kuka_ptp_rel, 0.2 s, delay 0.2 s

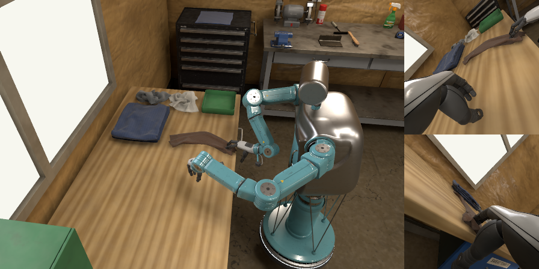R joints 105 -12 -131 114 48 -115 159, 448 -45 807, 47 -22 -86, 78 -36 51, 96, tips 15 -7 124, 21 104 125, 4 104 125. L joints 92 48 -76 79 99 -62 -29, 619 240 903, 0 0 -100, -57 82 0, 31, tips 15 -24 124, 21 -70 125, 4 -70 125. Torso joints 210. Base. Camera 444 1212 1979, 11 -76 -64, -99 -15 1

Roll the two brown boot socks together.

R: PTP_REL {A1 0.32, A2 -0.23, A3 0.23, A4 0.37, A5 0.54, A6 -0.22, A7 0.30}
R: GRIP(83.5)
R: SET_thumb({thumb_x 0.1, thumb_y -6.4, thumb_z -2.7})
R: SET_index({index_x 0.6, index_y 1.6, index_z -1.8})
R: SET_middle({middle_x 0.0, middle_y -2.5, middle_z -0.1})
L: PTP_REL {A1 0.09, A2 -0.04, A3 0.02, A4 -0.05, A5 0.01, A6 -0.08, A7 0.01}
L: GRIP(31.3)
